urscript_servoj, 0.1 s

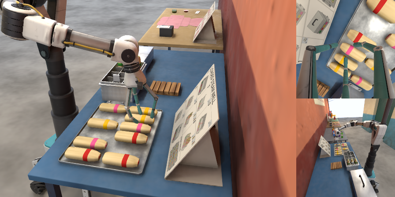R joints 88 39 -106 71 -90 63 18, 661 -206 94, 17 5 -99, -95 -25 -17, 60, tips 0 -36 200, 32 18 200, -32 19 200. Torso joints 428. Base. Camera 1107 -1009 689, -41 77 -49, 89 46 -1
servoj([1.5308, 0.6872, -1.8511, 1.2448, -1.5660, 1.0977, 0.3174])
rq_move(167)
set_thumb([0.000, -0.036, 0.200])
set_index([0.032, 0.018, 0.200])
set_middle([-0.032, 0.019, 0.200])
set_torso([0.428])
set_base([0.000, 0.000, 0.0000])

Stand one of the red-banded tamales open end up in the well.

servoj([1.4890, 0.6953, -1.8321, 1.1221, -1.5347, 1.0763, 0.1819])
set_middle([-0.031, 0.019, 0.200])
set_base([0.000, 0.000, -0.0002])
